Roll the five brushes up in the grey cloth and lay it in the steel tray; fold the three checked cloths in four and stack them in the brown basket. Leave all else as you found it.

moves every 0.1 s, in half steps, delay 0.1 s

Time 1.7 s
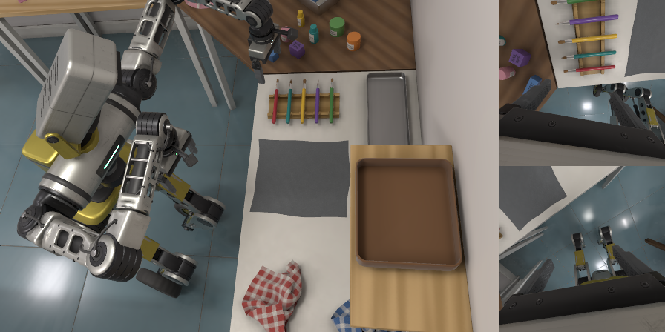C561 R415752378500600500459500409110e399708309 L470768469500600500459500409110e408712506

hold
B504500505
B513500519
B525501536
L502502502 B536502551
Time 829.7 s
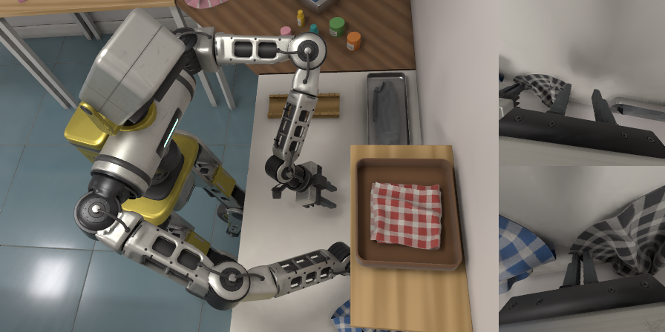C561 R546807317562579496506500600000e451731299 L510795371559581494510500599040e501708428

hold
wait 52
L508502498500502500500
L515504494500506500489
L527506488500514500500e500510513
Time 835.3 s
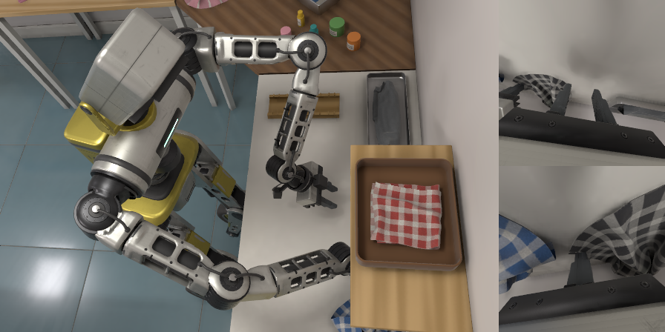C561 R546807317562579496506500600000e451731299 L511795370559581493511500599040e501708428

L535510481500520500483e500518522
L546514476500524500500
L557516470500528500486
L562520467500530500500e499514512
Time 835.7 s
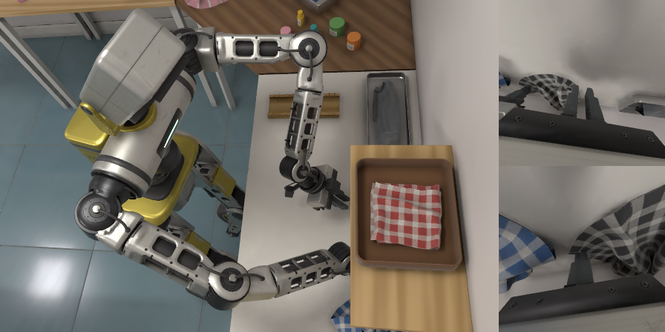C561 R546807317562579496506500600000e451731298 L520798366557581485527500596000e501710431

L559520466500530500500e498520510
L550522471500526500500e497520499
L541522474498520501500e498510488
L526522482498514501500e498508488
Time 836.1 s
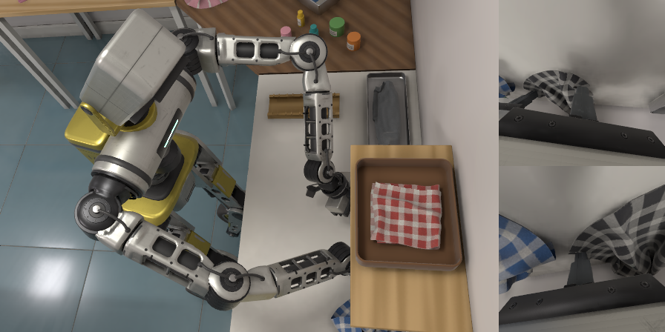C561 R546807317562579496506500600000e451731298 L532802359553581473546500589000e501714431

L518520486500508500500e497512490
L508518494500504500500
L503512496
L502508499
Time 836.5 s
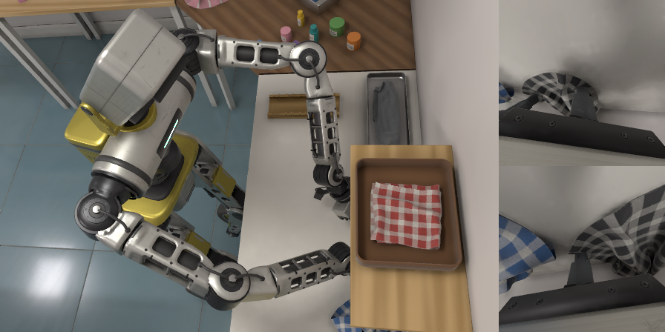C561 R546807317562579496506500600000e451731298 L535806357551581470551500586000e500716429

L500506500
L500504500
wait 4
R497506499 L499504503501498502500
R493506499501504502500 L497504506502494504500
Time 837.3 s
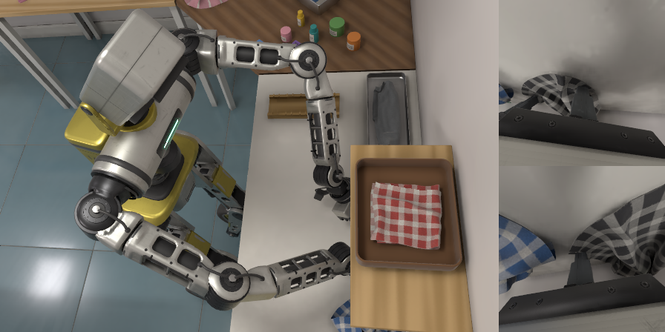C561 R546807317562579496506500600000e451731298 L535807357551581470551500586000e500717429

R485508501500508504500 L492504515503488505500
R476508501500510504500 L489506522504484507500
R471508502501512506500 L489506526504482507500
R470508500501514506500 L487506527505480509500
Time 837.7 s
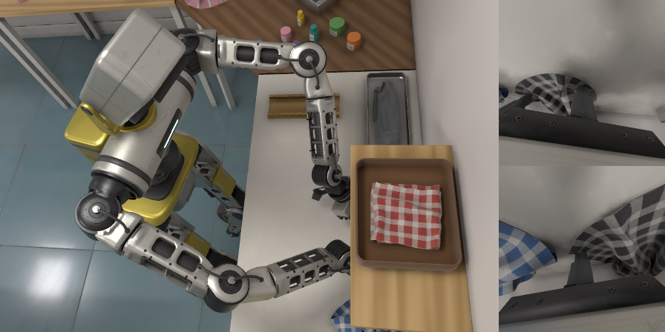C561 R543807318561579494510500599000e450731297 L534807359551583475544500590000e500717429

R471508502501516506500 L486506530505478509500
R470508502501516506500 L486506530505478509500
R469508501500516509500 L484506526503478510500
R469508501502516508500 L483506523503478510500
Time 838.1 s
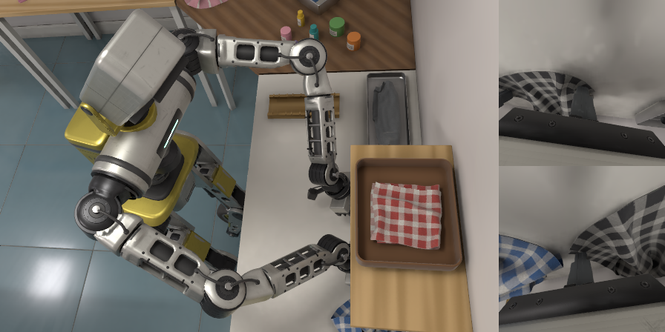C561 R538807318557581488521500598000e449731294 L531807365549586484530500595000e500716430

R469506501503516510500 L482506521503478510500
R468506499503516510500 L481506519503478510500
R470506498503516510500 L481506519501480511500
R469506501503516510500 L480504517502480512500
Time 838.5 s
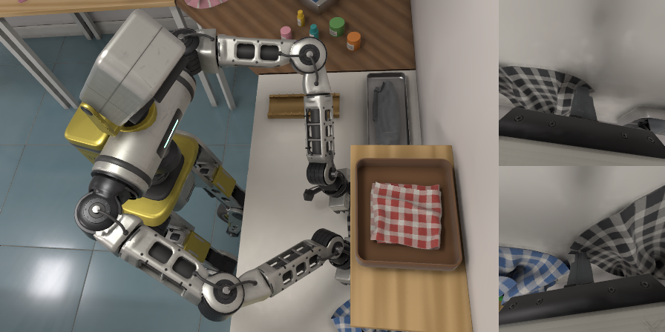C561 R531807318551584483532499595000e448731292 L528807369545589493514500599000e500716431

R469506501502516508500 L480504517503480510500
R473506501502514508500 L482504514502482508500
R479506500502512508500 L486504512502486508500
R486506499501508506500 L491504509501490506500
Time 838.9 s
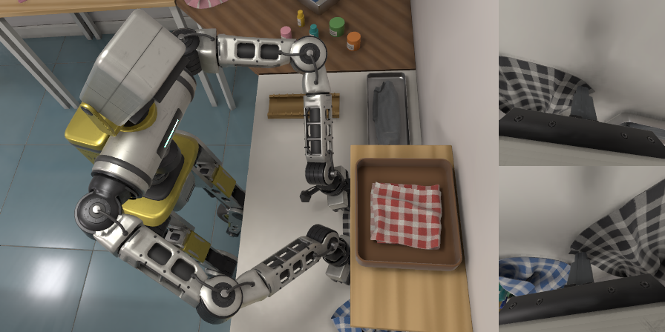C561 R525807319544587479543500590000e447731291 L524807372539592500499500600000e500717432

R491506500 L497504506
R496506500501502502500
L499504503501498502500
hold
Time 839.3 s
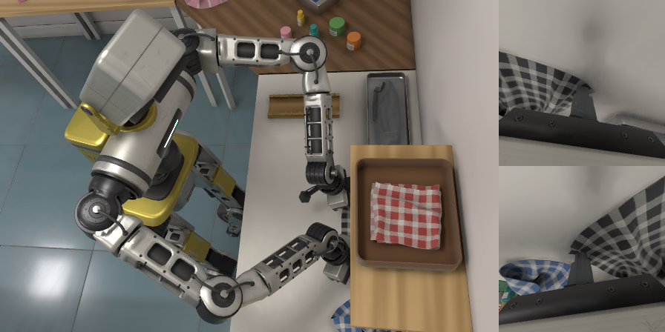C561 R524807319542588478546500589000e447731291 L523807373538593501496500600000e500717432

hold
R490506498502502504500 L495504503501498502500
R483506498504504507500 L489504501500496504500
R476508497506508511500 L480504501499492507500
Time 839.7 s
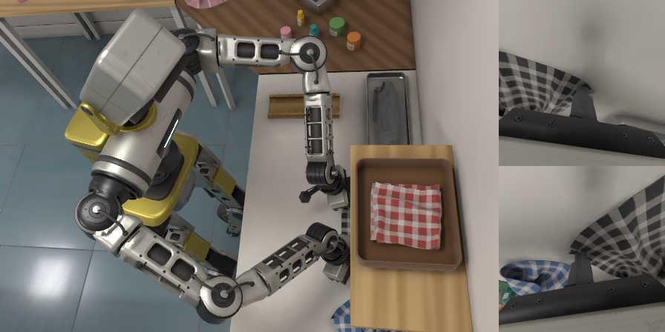C561 R524807319542588479546500589000e447731291 L523807373537593502495500600000e500717432

R469508496507512514500 L472504503498490510500
R460508496508514516500 L468506503498488513500e500498500
R457508496508514516500 L468506503499488514500
R457508496509514518500 L467506502499488514500
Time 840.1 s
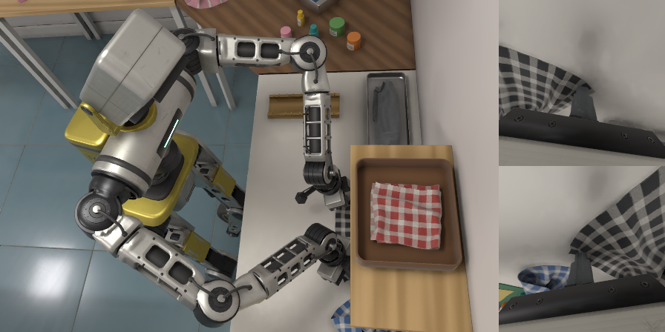C561 R516807318531593481554499584000e445730288 L517808374530595503487501599000e500716433

R458508497511514517500 L465506503499486514500
R455506497511514517500 L462506502499486514500
R452506496511514517500 L460506501499486514500
R452506496511514517500 L456506503497484515500
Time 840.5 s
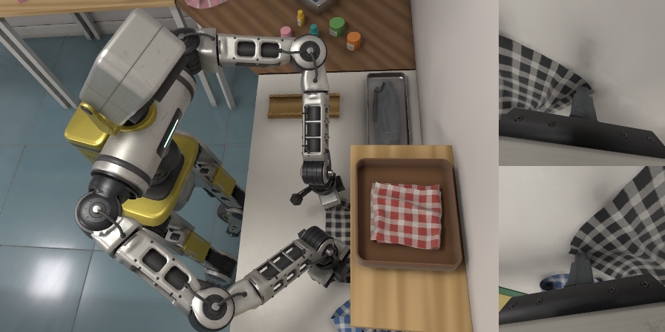C561 R509808318520597485561500579000e443730286 L511808374521598504479500598000e500717434

R452506496511514517500 L454506504497482515500
R452506496512514514500 L455506501497484515500
R455506497511512512500e483498480 L459506499496486514500
R466506495508510511500 L469506501497488511500
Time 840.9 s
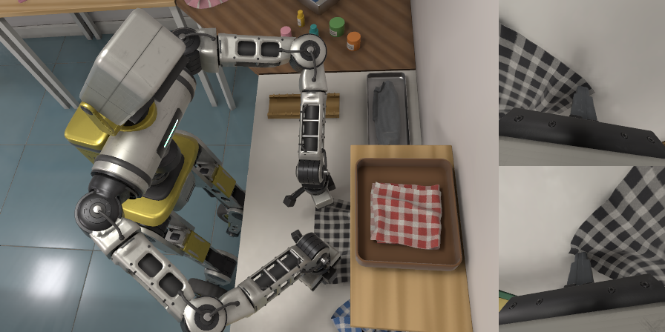C561 R499808317509599492569500572000e439731281 L502808374511599503467500595000e500719435

R478504498506506508500 L478506500497492508500
R487504498 L488504502
hold
R497504499
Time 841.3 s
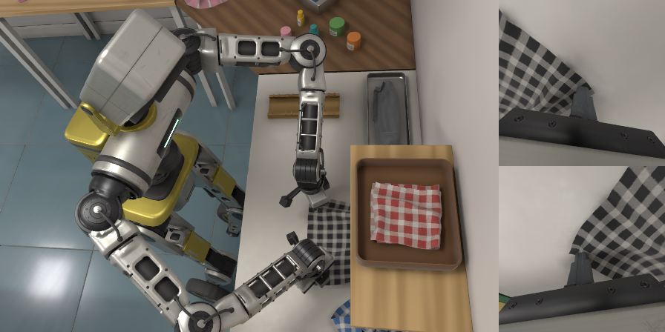C561 R494808317504600496572500569000e437730279 L497808374505600502462500592000e500720437

L498504501
R497504499499502503500
R497500499501504502500 L498500501501494502500
R498496501501508502500 L501496502501488502500
R500490500501516502500 L503490501499482503500
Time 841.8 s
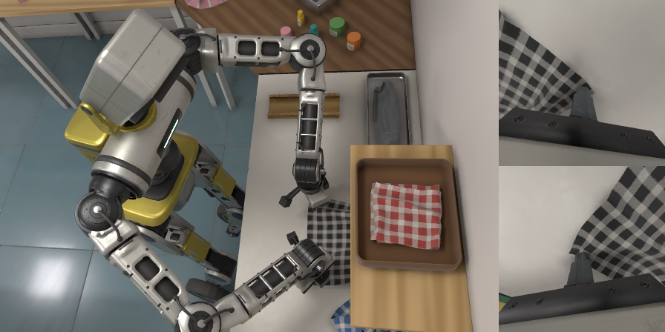C561 R494808317503600496573500568000e437730279 L497808374505600502460500592000e500720437

R503486501501524502509 L504486503497474504510
R502490499503528501500 L504490503497470504509
R500496500503528501504 L504496503499468503506
R500498500503528501500 L504498503498468501500e500498504
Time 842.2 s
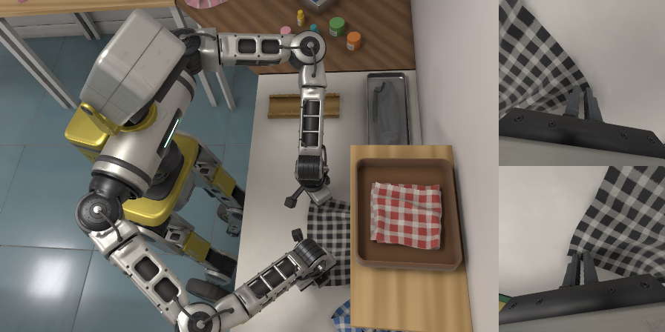C561 R494806317501600497583500555008e437730279 L498806374502600501445500583009e499720439

R500500500503528501506 L505498502498468501506
R500500500503530501500 L505500502498468501500
R502500499503530501505 L504500503496468502505
R503500501503528501500 L503500501496468502500
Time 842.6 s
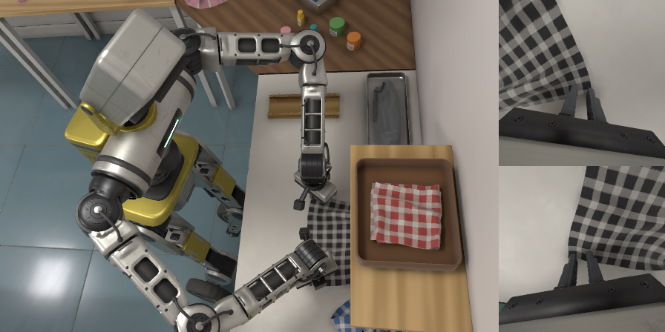C561 R494805317500600500594500533023e436731279 L499806375501600500424500565023e499721441

R501500502503528501505 L503500501499468503505
R501500502503528501500 L504500503499468503500
R502500499503528501506 L504500503498468501506
R500500500503528501500 L504500503498468501500
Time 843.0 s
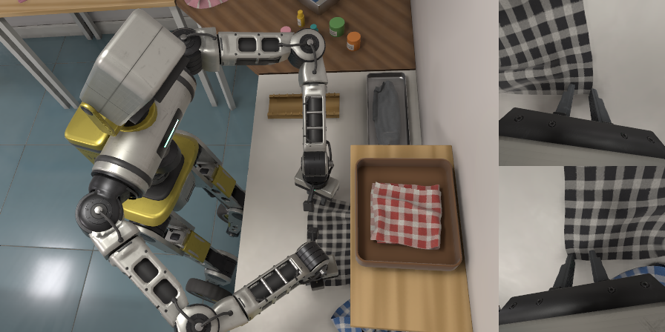C561 R495805317500600502599500512034e436733279 L500805375499600499410500544034e499722443

R500500500501526502500 L503500501498472501500
R500500500501518502500 L503500501498478501500
R503498501502512499500 L503500501498486501500
hold
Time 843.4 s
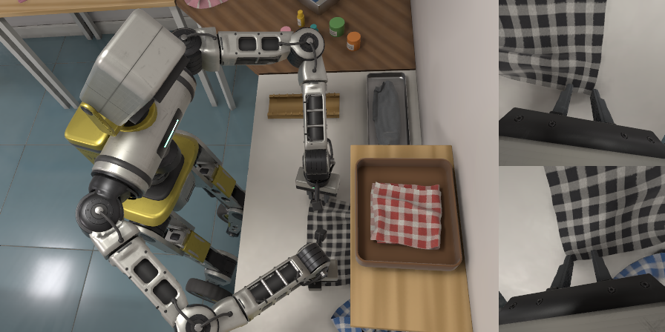C561 R495805317499600503600501496034e435733279 L500805376499600497404500528034e498723444

R500500500500502500500 L500500500500498500500
hold
hold
R499504498 L500502500
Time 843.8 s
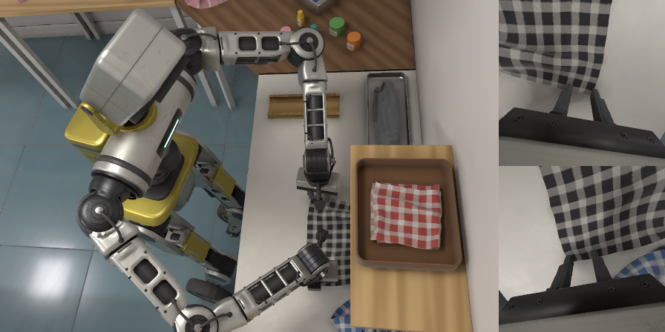C561 R495805317499600503600501493034e435733279 L500805376499600497403500525034e498723444

R499506498 L502506499500502500500e502496495
R499510498 L504510500
R499512498500502500500 L504510500499504498500
R499510498 L502510499
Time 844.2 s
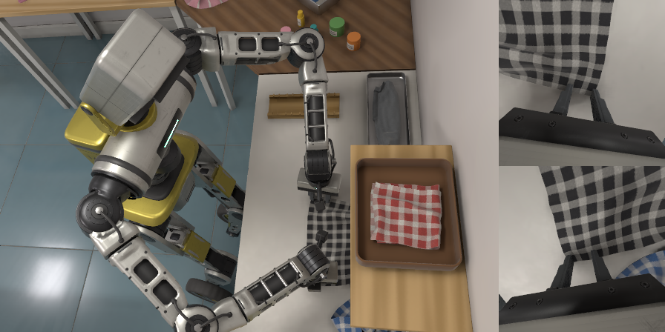C561 R495807317499600503600501493034e435734279 L501807376499600497403500525034e499722443

R499506498 L501506497
R499504498499500498500
hold
hold
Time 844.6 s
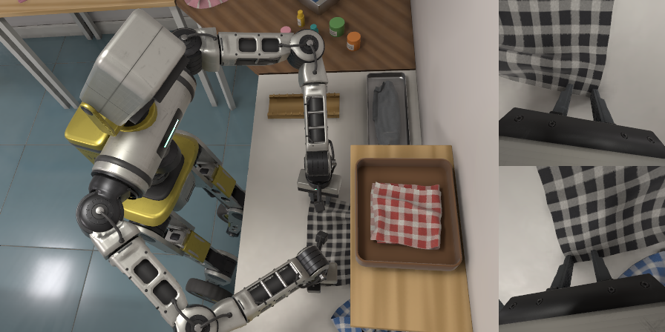C561 R495808316500600503600500493034e435734279 L501808375499600497404500527034e498723443

hold
L500502500
R500502500
L500504500
R500504500
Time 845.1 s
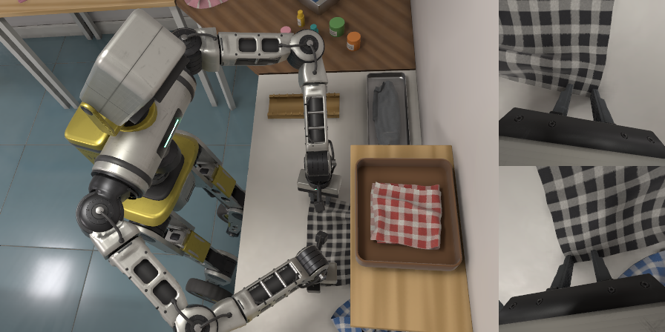C561 R495808316500600503600500492034e435734279 L501808375499600497404500527034e498723443

L500504500
hold
R500504500500500500497 L500506500500500500497
hold
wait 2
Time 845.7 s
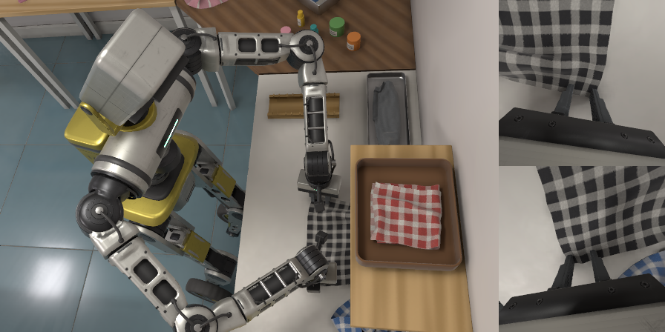C561 R495808316501600503600500492031e435735279 L501808375500600497404501527032e498723443

R500504500501500502495 L500504500498500501495
hold
hold
L501506502
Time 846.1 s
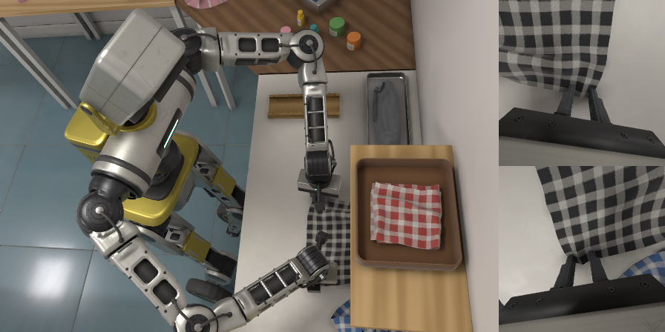C561 R495808316500600503600500492026e435735279 L501808375499600496404500527027e498723443

R500504500500500500497 L501506502501500502497
hold
hold
hold
R500504500500500500496 L498504501500500500495
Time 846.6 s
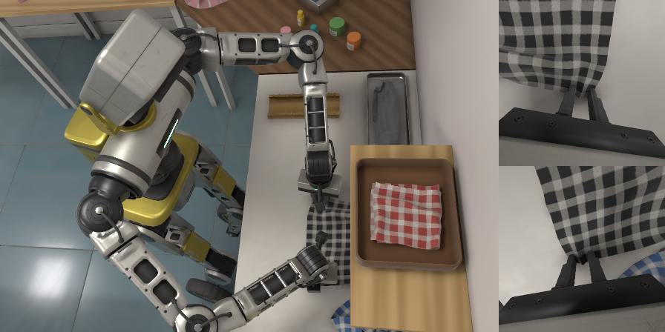C561 R495808316500600503600500492023e435735279 L501808375499600496404500527024e498723443

hold
L498506501
hold
R500504500501500502496 L498506501500500500497
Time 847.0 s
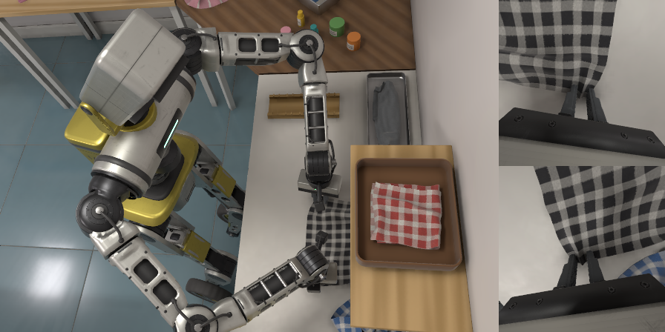C561 R495808316500600503600500492019e435735279 L501808375499600496404500527019e498723443

hold
hold
L501506502501500502500
R498504501500500500496 L501506502501500502496
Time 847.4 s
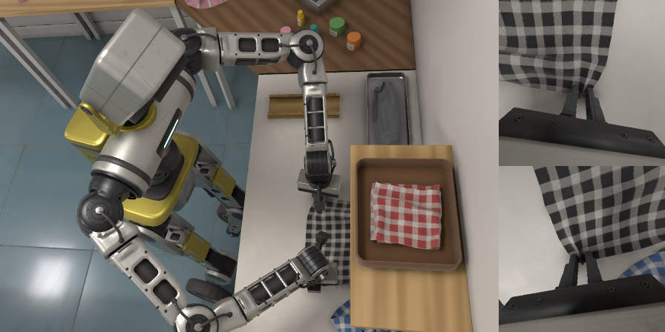C561 R495808316500600503600500492015e435735279 L501808375500600496404501527016e498723443

hold
L498506501
hold
R500504500500500500497 L498504501500500500497
hold
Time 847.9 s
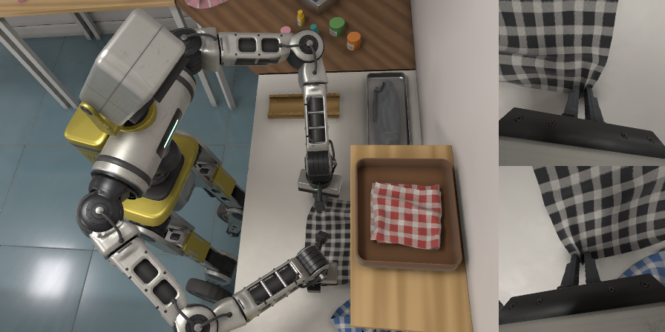C561 R495808316500600503600500492011e435735279 L501808375499600496404500527012e498723443

L498506501
hold
R499504498500500500495 L498506501501500502495
hold
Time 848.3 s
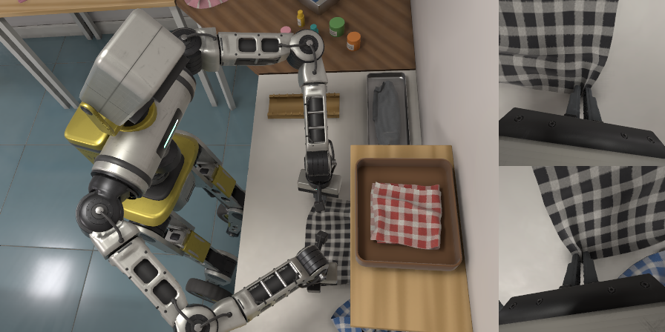C561 R495808316500600503600500492002e435735279 L501808375499600496404500527003e498724443

hold
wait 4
R500504500501500502500
hold
hold
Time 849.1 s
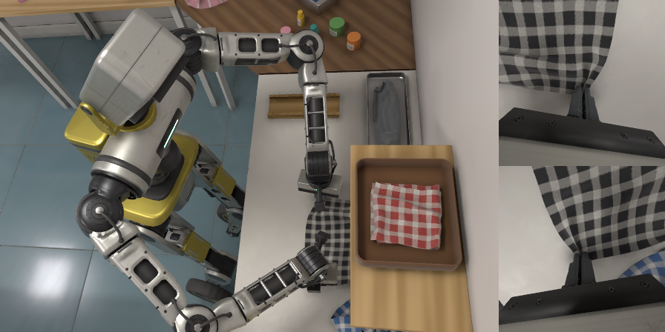C561 R495808317500600503600500492002e435735279 L501808375499600496404500527003e498724443

R497500499 L496502502500496500500
R495496498502500499500 L492496502498492501500
R490486498 L488486502498490501500
R487474500504502500500 L483474502498486501500
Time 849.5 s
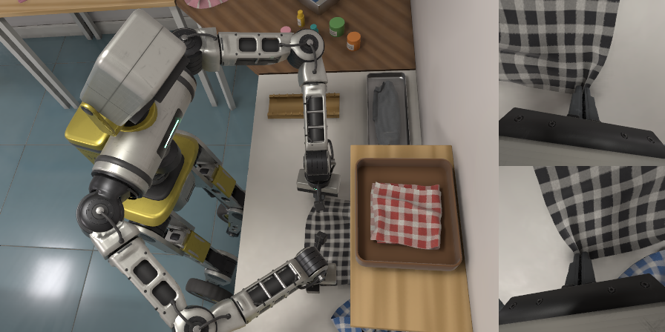C561 R493807316500600504600500492002e433734278 L500807376499600496403500523003e498723444

R481464499 L480464501496484502500
R476458497503502501500 L474456502496484502500
R472450499503502501500 L470450502498486501500
R470446500 L467448502498492501500
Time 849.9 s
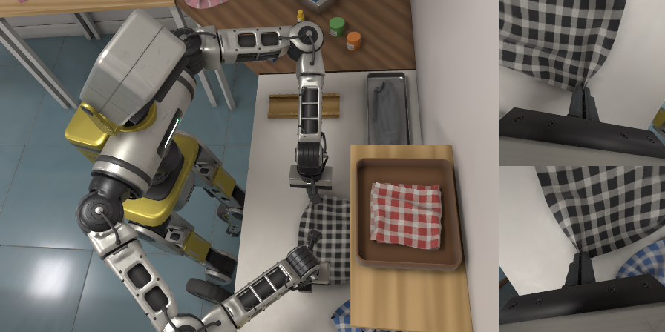C561 R489799316501600506600500491002e430732274 L495799376499600493401500512003e498721447

R466446500501500502500 L467446502501496502500
R465446498 L467446502
R465446498501500502500 L466444500501500502500e504472500
R466446500502500504500 L465446503e504472503
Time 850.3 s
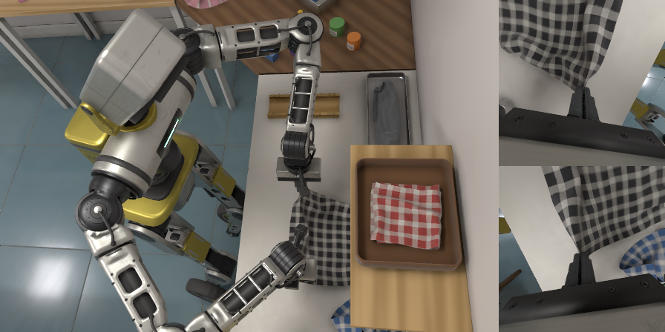C561 R481786316500600507600500490002e424726268 L487786376499600493400499510003e499714449

R466446500 L464446501499500503500e503474501
R463446499499500503500 L464446501e503472496
R462446500500500504500 L464448501502500504500
R463446499 L462448502502500504500
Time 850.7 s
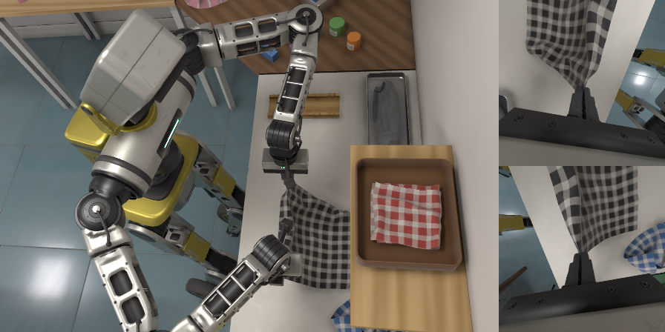C561 R474775315499600507600502490002e421722265 L480775377497600493400498510003e500710449

R463448499 L462448502500500504500
R462448500500500504500 L462446500
R462448502 L462448500
R462448502500500504500e485470490 L462448502502500504500
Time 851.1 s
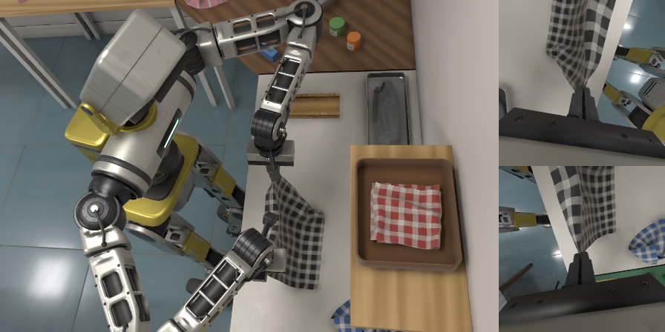C561 R465762315496600507599504490002e416716261 L471762377495600493401496510003e500703447

R461448503 L461448503
R461448503500500504500 L459448504500500504500
R461450503 L461450503
R463454503502500504500 L463454503500500504500
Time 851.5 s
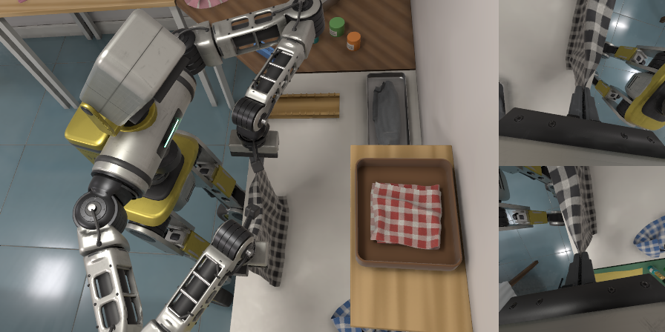C561 R457752316495600507599506491002e413711260 L463752377493600494401494510003e500698445

R468460503502500504500 L468460503
R474468502500500504500 L474468502
R483478502 L482478500501500502500
R489488501 L489486501
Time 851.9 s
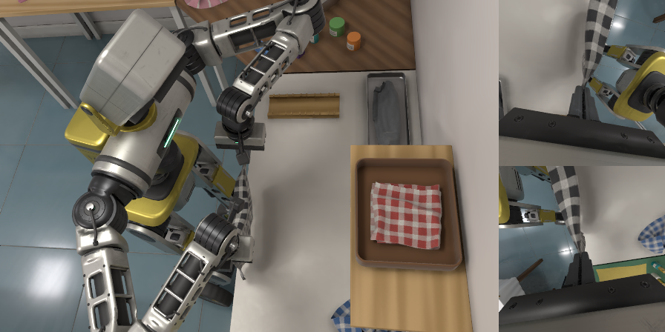C561 R451744316493599508599508490002e410708259 L457744378492599494401492510003e500693442

R496494500 L496494500
hold
R500500500
hold
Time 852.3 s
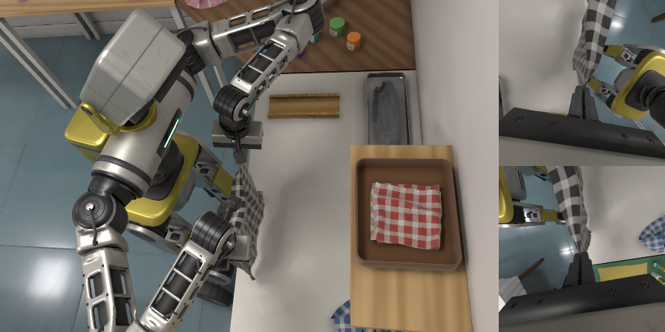C561 R450742317492599508599509491002e410707258 L456742378491599494401492510003e500692442

hold
hold
hold
hold
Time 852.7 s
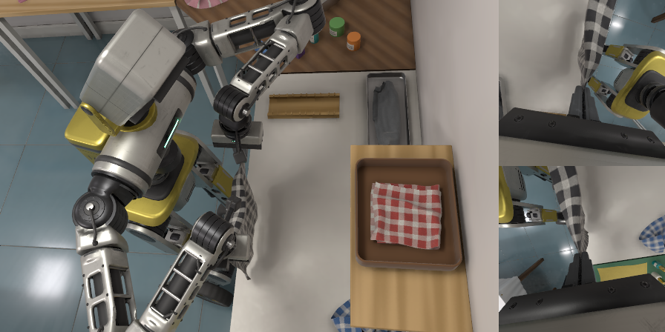C561 R450742317492599508599508491002e410707258 L456742378491599494401492510003e500692442

hold
hold
hold
hold
